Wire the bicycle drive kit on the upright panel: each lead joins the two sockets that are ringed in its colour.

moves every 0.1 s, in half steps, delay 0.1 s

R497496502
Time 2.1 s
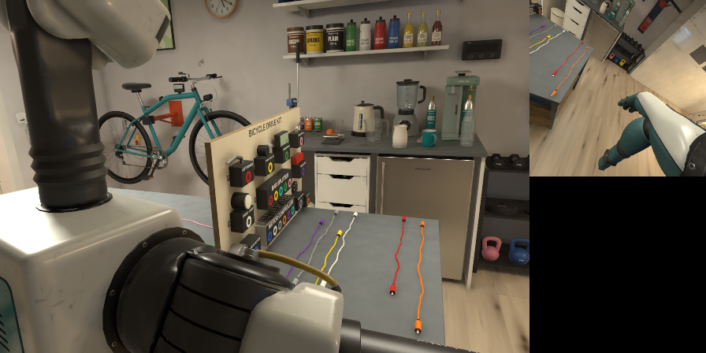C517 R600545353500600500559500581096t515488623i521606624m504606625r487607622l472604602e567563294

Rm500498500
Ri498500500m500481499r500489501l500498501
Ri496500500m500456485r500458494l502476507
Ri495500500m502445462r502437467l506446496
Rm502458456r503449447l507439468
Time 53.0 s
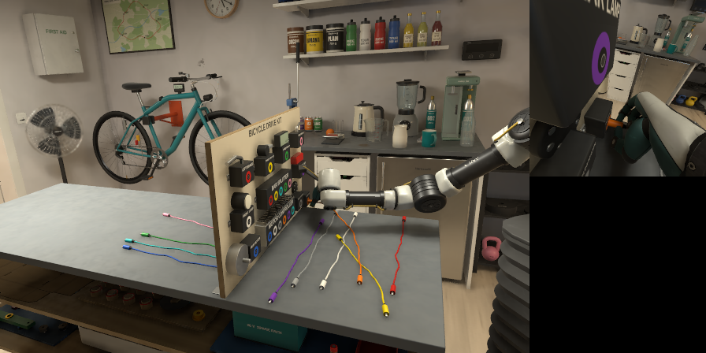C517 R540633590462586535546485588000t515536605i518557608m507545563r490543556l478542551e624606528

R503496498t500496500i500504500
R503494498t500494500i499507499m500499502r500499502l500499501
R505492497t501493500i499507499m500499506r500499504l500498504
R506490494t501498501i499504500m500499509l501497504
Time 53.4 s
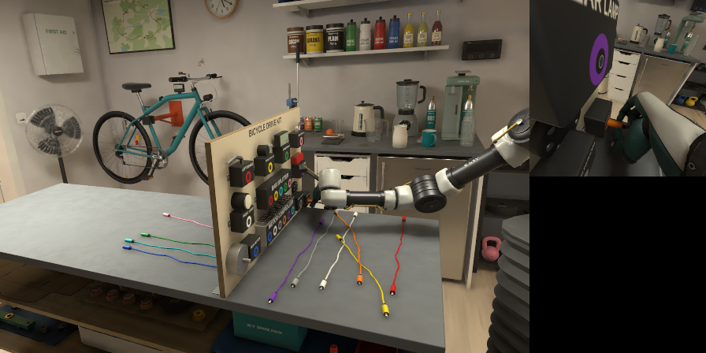C517 R540633590462586535546485588006t515532605i518561608m507544563r490543556l478542551e624606529

R508486493t502500501m500499507r500499506l501499505
R511478491i500499500m500500505
R516468488m500500503r500500503l500500503
R523452479500498500500r500500502
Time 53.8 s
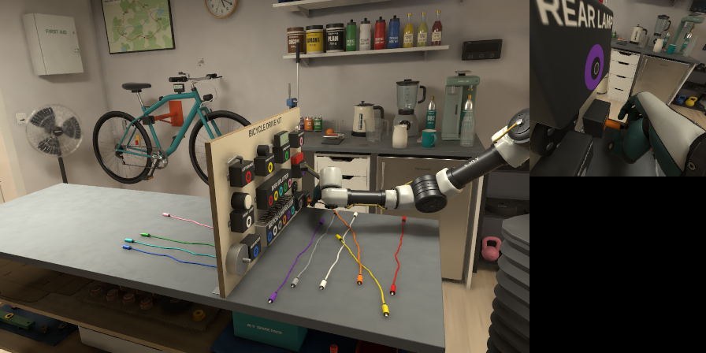C517 R541631589462586535546485588010t517529606i517565608m507543572r490541562l479540556e625606530

R529442471500496500500t500498500i500501500r500500502l500500502
R530456456499484498500
R528484446498470497500t500499500
R523504442498462497500i500501500r500499501l501500501
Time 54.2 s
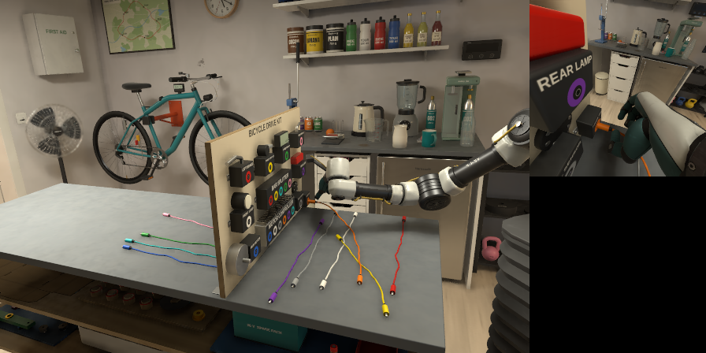C517 R546622584461586533542485589011t517528606i518565608m507543574r490541565l478539559e631607535

R521508445499464498500
R518508452499470498500
R514506461498474497500
R510504471498480497500
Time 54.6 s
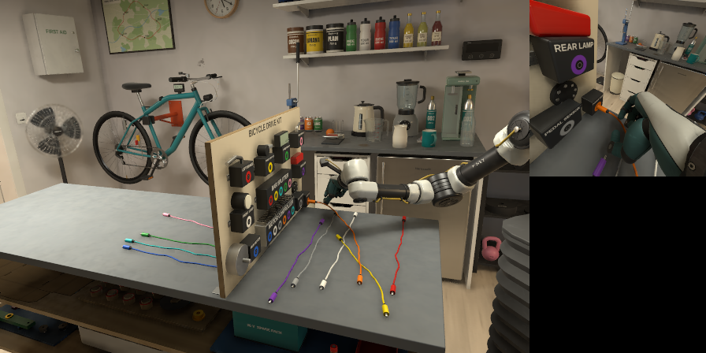C517 R550624573456587523520485597011t517528606i518566608m507543574r490540566l479539560e644608542

R507502477497484499500
R505502485
hold
hold
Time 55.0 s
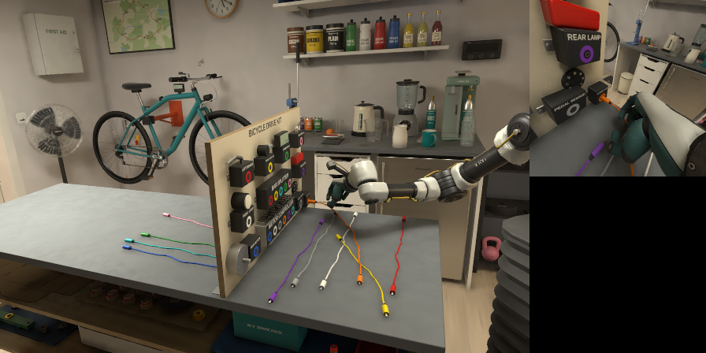C517 R551626568455588516508486599011t517528606i518566608m507543574r490540566l479539560e649607546

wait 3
R502492499
R502478499e500484500
R501460497e500470496
R501442497e499456494
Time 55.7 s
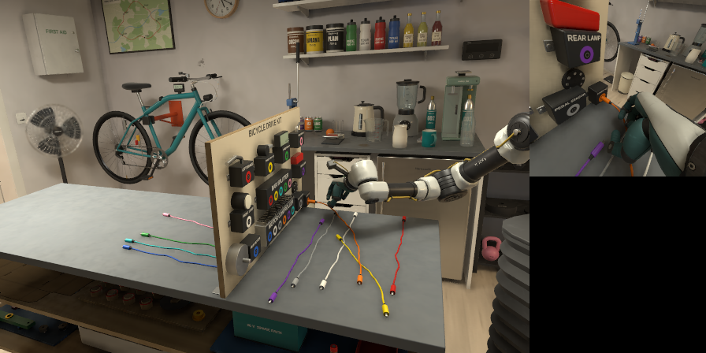C517 R551625568455588516508486599011t517528606i518566608m507543574r490540566l479539560e649606546

R503442498e500454496
R503444498e501454497
R502452499e501458495
R501456497e500460493
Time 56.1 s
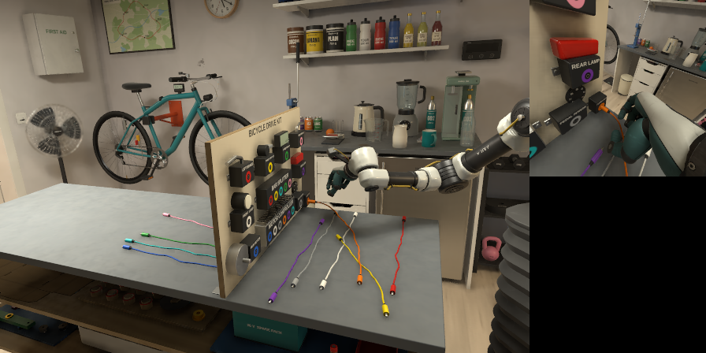C517 R551614568454588516508486599011t517528606i518566608m507543574r490540566l479539560e648597545

R501458497e500460493
R501456497e501458495
R502460499e503458493
R502470499e502466492
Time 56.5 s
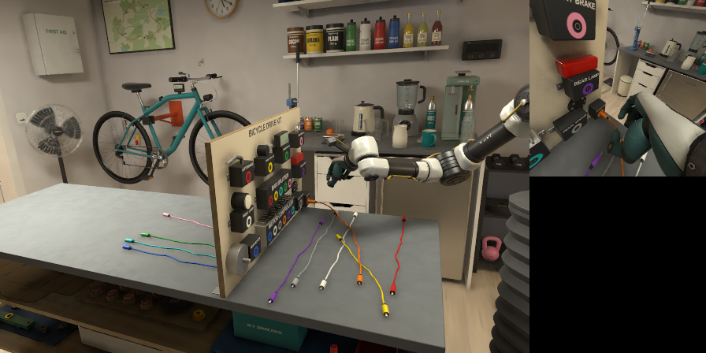C517 R551605568455588516508486599011t517528606i518566608m507543574r490540566l479539560e648589544

hold
R501498497
hold
hold
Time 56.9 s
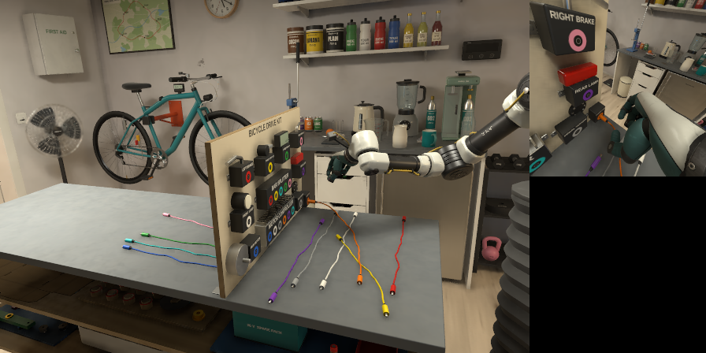C517 R551602568455588516508486599011t517528606i518566608m507543574r490540566l479539560e649585542

hold
hold
B503504500
B510515500
